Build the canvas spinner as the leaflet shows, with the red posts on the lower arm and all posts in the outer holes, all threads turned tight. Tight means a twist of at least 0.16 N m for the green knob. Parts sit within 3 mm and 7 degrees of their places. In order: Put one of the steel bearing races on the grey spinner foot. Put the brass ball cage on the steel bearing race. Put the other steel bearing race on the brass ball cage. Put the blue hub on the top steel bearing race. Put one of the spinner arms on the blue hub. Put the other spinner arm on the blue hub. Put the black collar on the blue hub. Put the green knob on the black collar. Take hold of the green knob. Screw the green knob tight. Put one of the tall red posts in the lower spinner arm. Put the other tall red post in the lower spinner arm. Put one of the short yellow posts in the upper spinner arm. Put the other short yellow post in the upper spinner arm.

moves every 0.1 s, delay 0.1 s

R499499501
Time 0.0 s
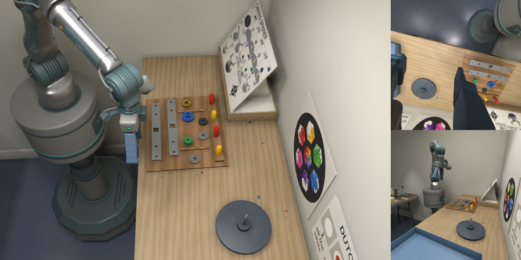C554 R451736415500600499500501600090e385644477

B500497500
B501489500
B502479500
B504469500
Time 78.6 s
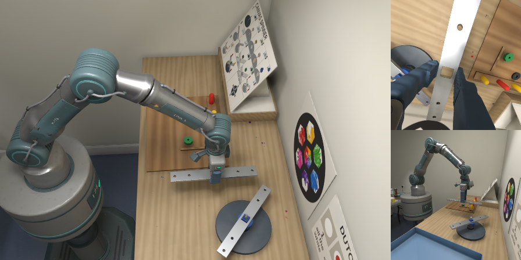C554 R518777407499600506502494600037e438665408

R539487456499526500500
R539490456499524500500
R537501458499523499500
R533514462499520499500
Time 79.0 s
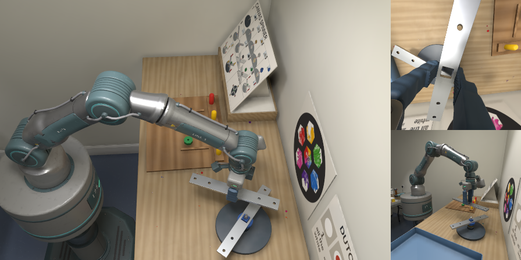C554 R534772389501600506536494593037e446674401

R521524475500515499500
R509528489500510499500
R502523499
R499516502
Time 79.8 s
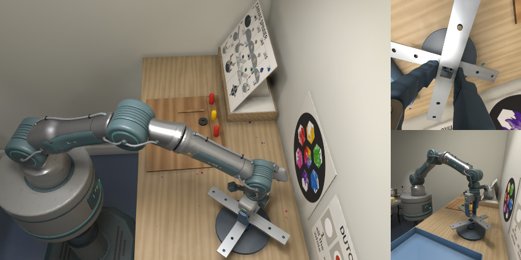C554 R544787377503600505558494581037e455690394

R499498502499500500500
R498504502
R498514503
R498516503
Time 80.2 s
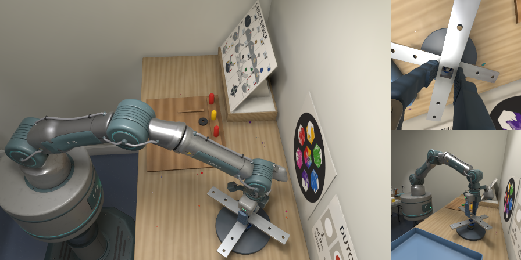C554 R544790378503600505558495581037e456691395

R499507502
hold
hold
hold
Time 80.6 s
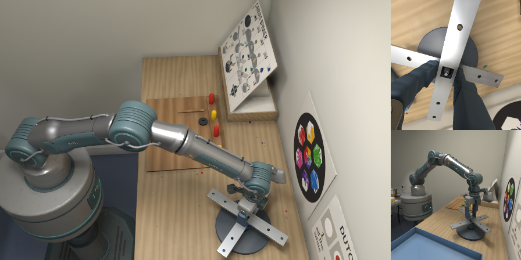C554 R544792378503600505558495581037e456692395

hold
R498498502
hold
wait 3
R499499500
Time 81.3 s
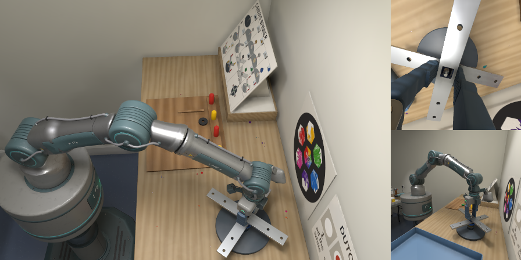C554 R544793379503600505558495581037e456691395

hold
R499500500
R498500500
R498500501
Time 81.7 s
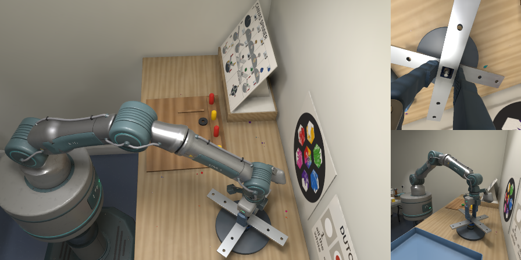C554 R544793378503600505558495581037e456692395

R499500501
R499500501
R499500501
R498500501
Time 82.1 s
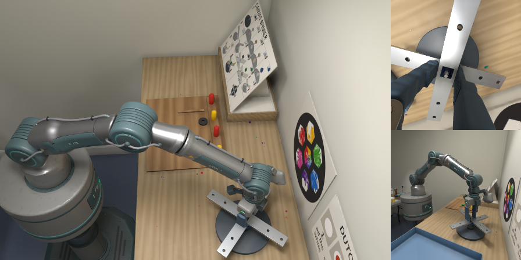C554 R544794378503600505558495581037e457692395

R498501501
R498500501
R498500501
hold
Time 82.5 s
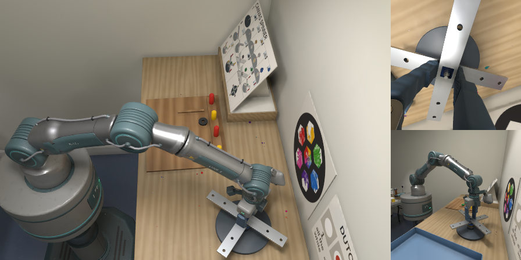C554 R544796378503600505558494581037e457693394

R499499501
R499499501
R499499501
R499499501
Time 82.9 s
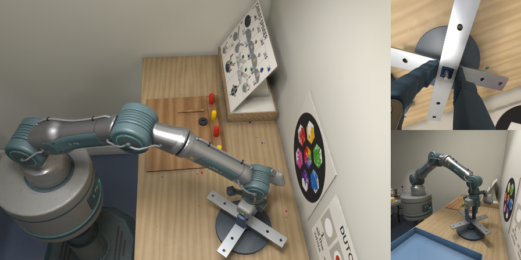C554 R544796378503600505558495581037e457693394

R499500501
R499498501
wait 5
R498499501500500500510
R498499501500500500509
hold
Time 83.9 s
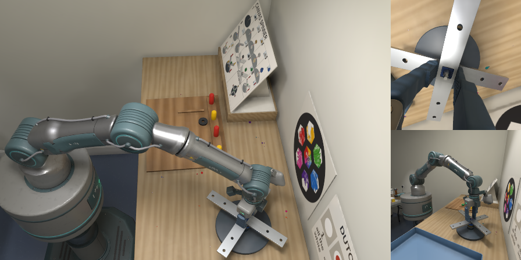C554 R544796378503600505558494581038e457693394

hold
hold
hold
R500498502
R500495503
